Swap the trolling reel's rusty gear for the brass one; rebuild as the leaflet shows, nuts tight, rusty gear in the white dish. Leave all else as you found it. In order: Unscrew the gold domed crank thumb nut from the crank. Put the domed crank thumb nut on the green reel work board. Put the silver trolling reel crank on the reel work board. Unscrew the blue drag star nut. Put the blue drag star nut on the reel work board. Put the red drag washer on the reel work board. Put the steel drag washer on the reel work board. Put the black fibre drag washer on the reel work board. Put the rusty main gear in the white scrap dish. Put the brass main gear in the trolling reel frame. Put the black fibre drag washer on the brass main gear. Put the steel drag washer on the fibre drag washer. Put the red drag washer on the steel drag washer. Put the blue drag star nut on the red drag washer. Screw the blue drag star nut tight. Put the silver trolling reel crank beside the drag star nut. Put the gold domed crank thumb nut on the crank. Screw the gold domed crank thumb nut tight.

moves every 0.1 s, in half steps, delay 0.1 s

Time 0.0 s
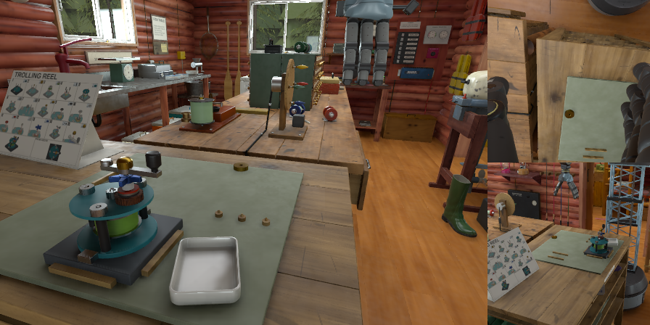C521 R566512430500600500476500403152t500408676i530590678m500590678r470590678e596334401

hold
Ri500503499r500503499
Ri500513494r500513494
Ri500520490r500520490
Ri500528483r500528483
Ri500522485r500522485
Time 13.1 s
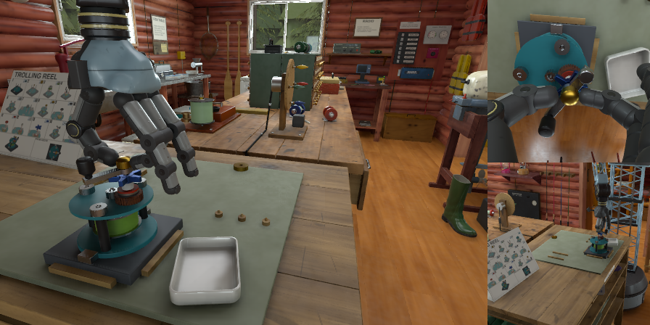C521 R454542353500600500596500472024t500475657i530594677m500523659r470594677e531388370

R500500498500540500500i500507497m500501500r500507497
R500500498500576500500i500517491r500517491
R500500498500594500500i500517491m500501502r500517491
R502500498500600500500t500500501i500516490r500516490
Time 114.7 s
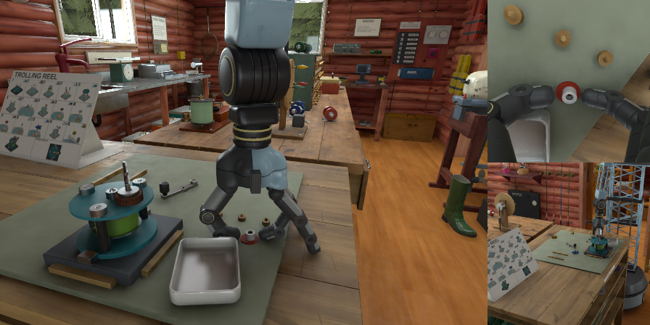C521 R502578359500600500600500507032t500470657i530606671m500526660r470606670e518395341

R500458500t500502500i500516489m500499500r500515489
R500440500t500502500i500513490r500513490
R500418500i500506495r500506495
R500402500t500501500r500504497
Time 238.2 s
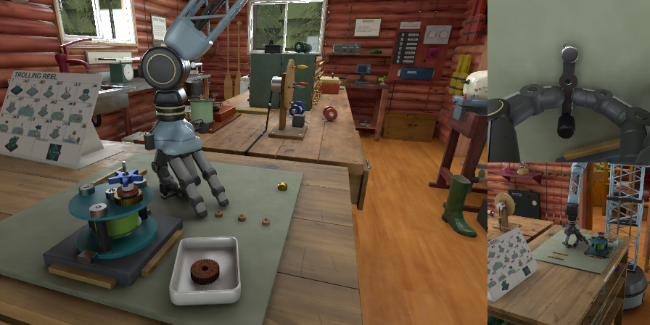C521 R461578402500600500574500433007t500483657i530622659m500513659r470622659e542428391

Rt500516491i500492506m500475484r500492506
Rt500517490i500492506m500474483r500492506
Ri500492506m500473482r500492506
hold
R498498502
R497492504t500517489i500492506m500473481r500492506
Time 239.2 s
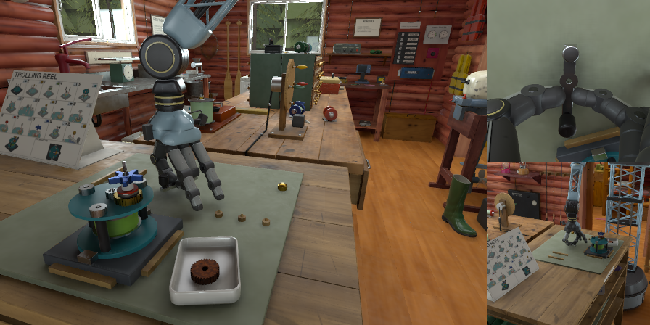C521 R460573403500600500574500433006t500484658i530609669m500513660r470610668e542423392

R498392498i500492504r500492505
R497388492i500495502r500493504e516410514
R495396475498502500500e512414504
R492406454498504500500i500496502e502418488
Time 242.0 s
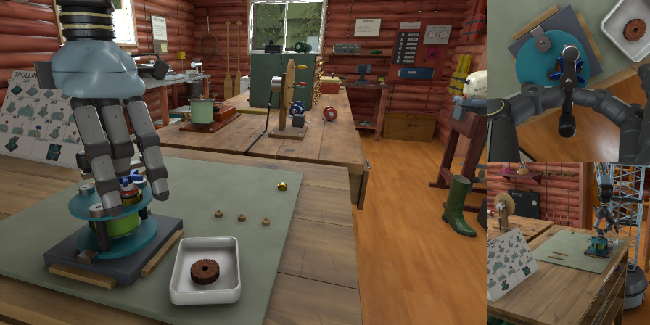C521 R451543349500600500564500423006t500484658i530595676m500513660r470598675e528389367

R500502500
hold
hold
R500502500t500513493i500499500m500478486r500499500
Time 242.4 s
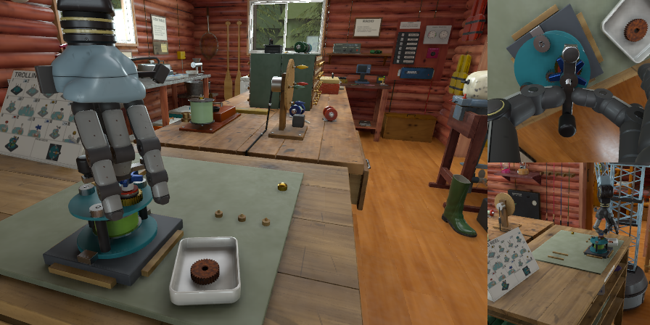C521 R451543349500600500564500423006t500484658i530595676m500513660r470598675e528390367

Rt500505498m500492496
Rt500499500i500501500m500499500r500501500
Ri500501500m500501500r500501500
R502500500t500499500m500501500
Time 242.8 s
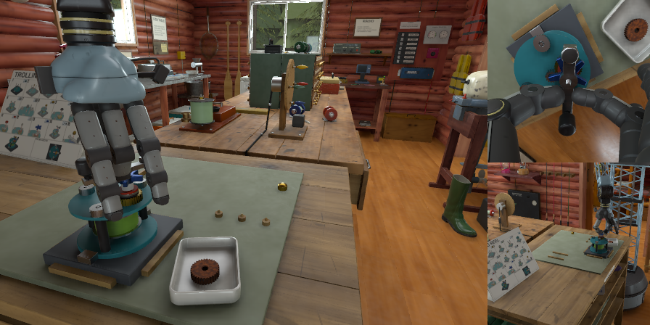C521 R451544349500600500564500423008t500483658i530596676m500514661r470599675e528390366

Rt500499500m500501500
Rt500497500m500503500
Rt500494499i500509495m500506499r500508495
Ri500517491r500514491
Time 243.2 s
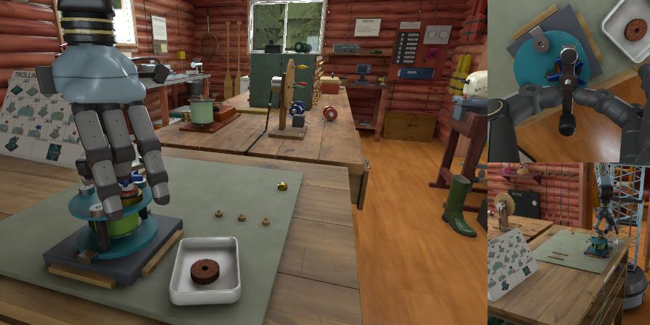C521 R451544349500600500564500423012t500481658i530596676m500516661r470599675e528390366

Rt500498500i500517490m500503500r500520487
R500498500i500514490r500516489
R500488500m500499500r500512491
R500472500t500501500i500508494m500499500r500506495
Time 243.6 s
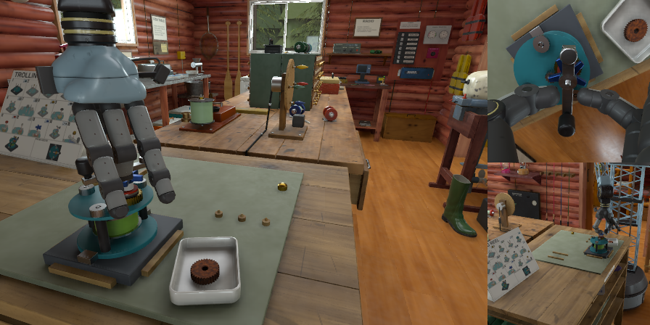C521 R451543349500600500564500423019t500477658i530612668m500520660r470620661e528390367

R500452500i500508494r500504496
R504440503t500498500i500507494m500502500
R516442514500502500500t500496500i500505496m500505500e524450519
R534458529i500505496
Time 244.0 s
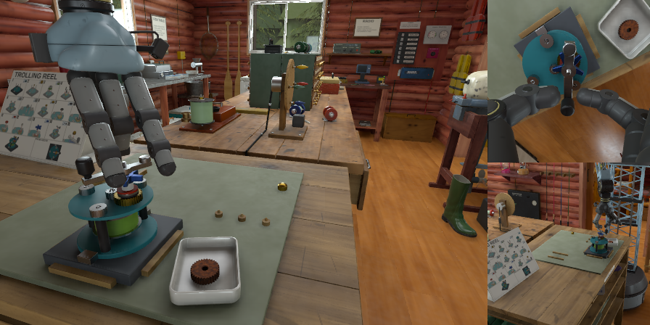C521 R451533349500600500564501423020t500477658i530618663m500520660r470624658e530383367

R558480549i500508493
R574498563498502498500i500505496
R583506568498504498500i500503497
R583506570500504500500
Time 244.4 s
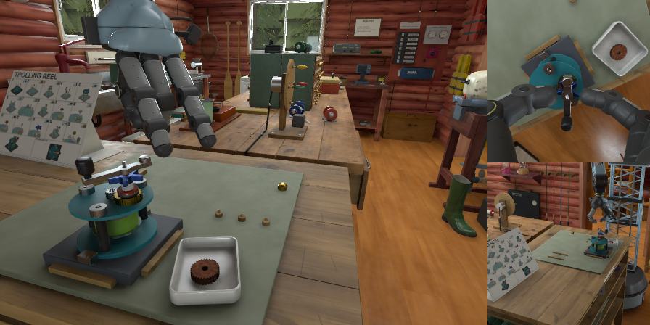C521 R462529358500600500562500422026t500474657i530623658m500524660r470624657e537374375

R585506571500504500500
R585504569
R583506568500502498500
R583506570500504498500
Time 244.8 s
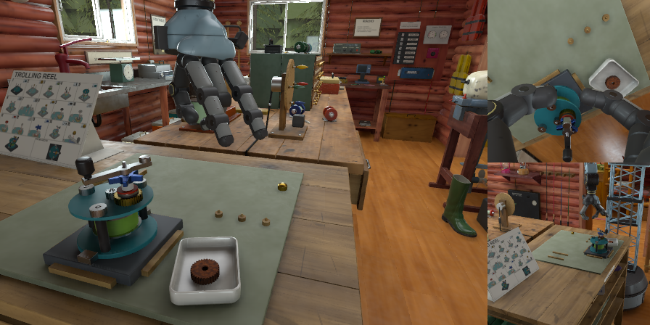C521 R482531375500600500560500420027t500474657i530624657m500524660r470624657e546367384

R583506568
R583504570500504500500
R583504570
R583508568498504500500
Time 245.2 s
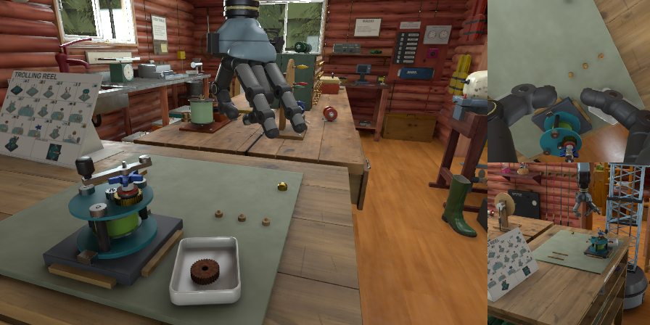C521 R497532388500600500558500419027t500474657i530624657m500524660r470624657e556363392

R583516568
R579524568500502498500
R569546556500502498500
R556570546
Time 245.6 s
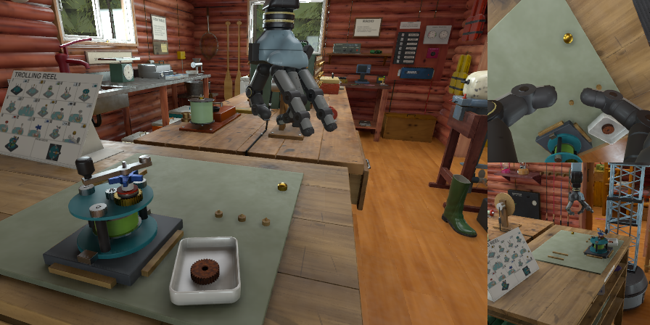C521 R516536404500600500557500418027t500474657i530624657m500524660r470624657e566362402

R536590529500502500500
R520600517
R507598505
R500588500
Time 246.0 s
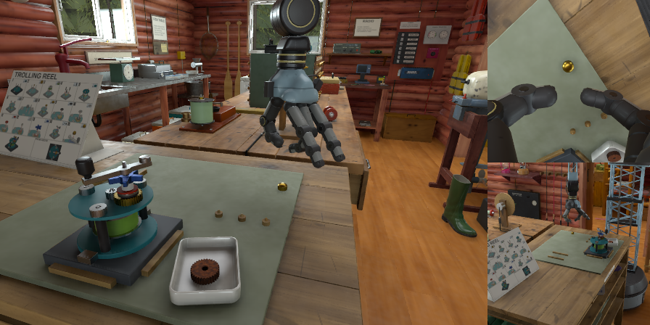C521 R524555409500600499556499417027t500474657i530624657m500524660r470624657e565376407

R500564500
R500540500
R500516498
hold
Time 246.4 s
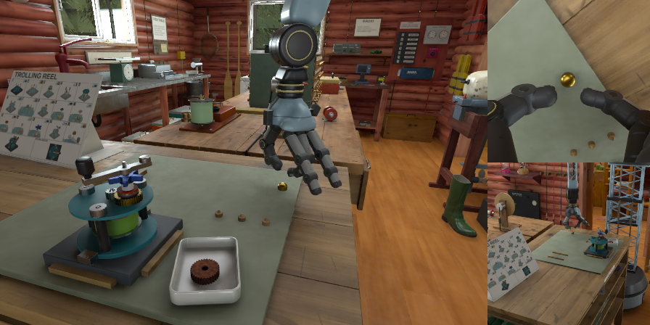C521 R524568410500600499556499417027t500474657i530624657m500524660r470624657e560388407

R500500500
R500500500
R500502500
R498510500
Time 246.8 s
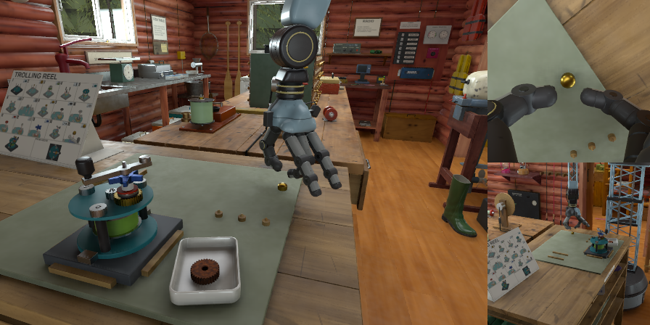C521 R524568409500600500556500417027t500474657i530624657m500524660r470624657e560389407

R498522500
R498530498
R498532498
R498528500
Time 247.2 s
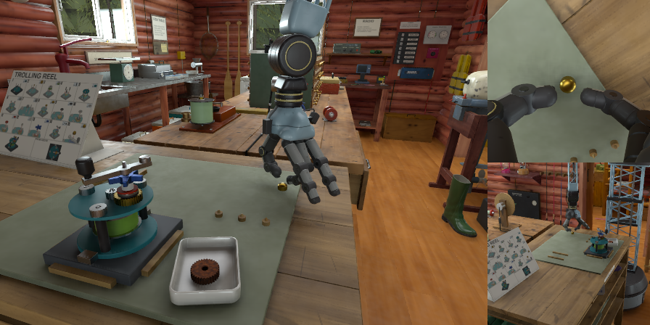C521 R523573409500600500556499417027t500474657i530624657m500524660r470624657e559392407

R500522500
R502512500
hold
R500500500
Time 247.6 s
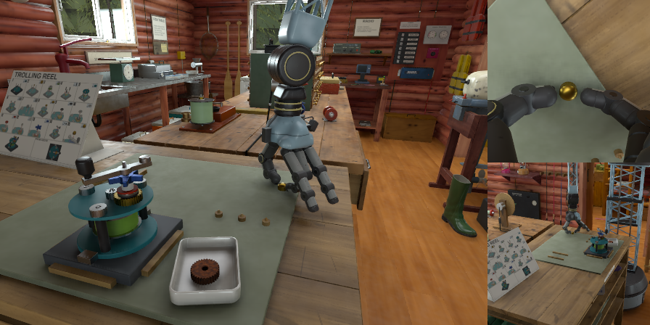C521 R523577409500600500556500417027t500474657i530624657m500524660r470624657e557397407

Rt500502500m500498500
Rt500505500m500495500
hold
Rm500495500
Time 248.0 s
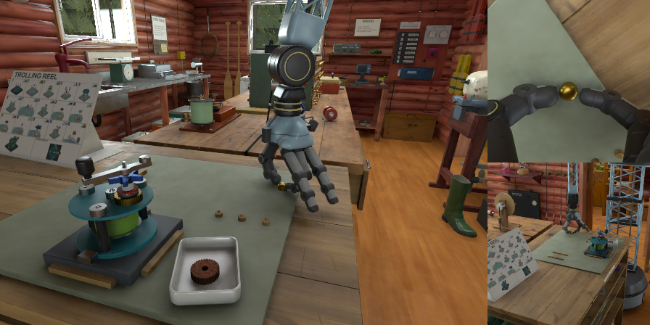C521 R523577409500600500556500417022t500476657i530624657m500522660r470624657e557397407

Rt500503500m500495500
Rm500495500
Rt500499500m500498499
Rt500501499i500497503m500495497r500497503
Ri500493506m500496497r500494505
Rt500503499m500495498r500493506
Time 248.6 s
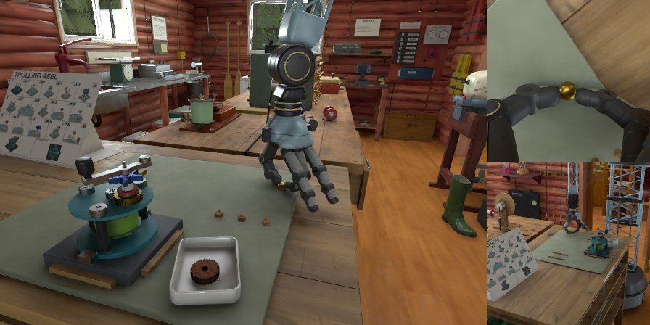C521 R523576409500600500556500417016t500478658i530624657m500517660r470624657e557397407

Rr500493506
Ri500496503r500494505
Ri500496503r500496503
Rt500503498i500496503r500499500
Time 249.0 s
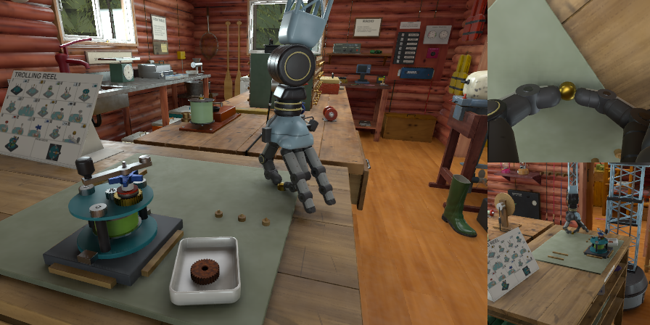C521 R523577409500600500556500417015t500478658i530617663m500517660r470616664e557397406

R500494500
R500484500i500497502r500498501
R500464500
R500444500
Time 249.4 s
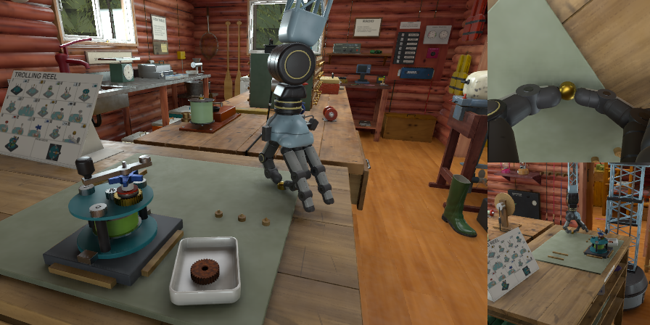C521 R523575409500600500556500417015t500479657i530613666m500517660r470614665e557395406

R500420500
R500402500
R498394498
R497394495
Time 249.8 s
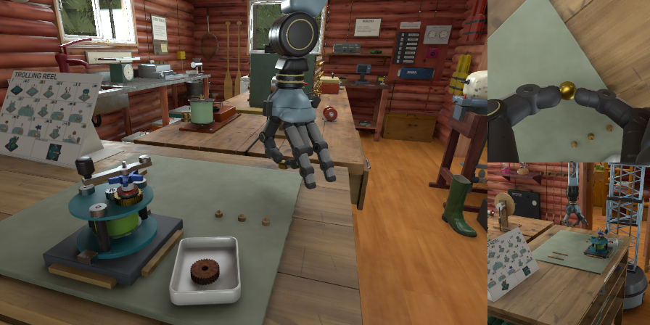C521 R523559409500600500556500417014t500479657i530612667m500517660r470612667e562381406

R482398485500496500500t500504499i500498501m500494498r500498501
R467406473500490498500i500497502m500494497r500497502e531436492
R446426454498484498500t500505498i500495503m500493497r500495503e510460485
R431450444498480500500t500506497i500495503m500491496r500495503e487480478
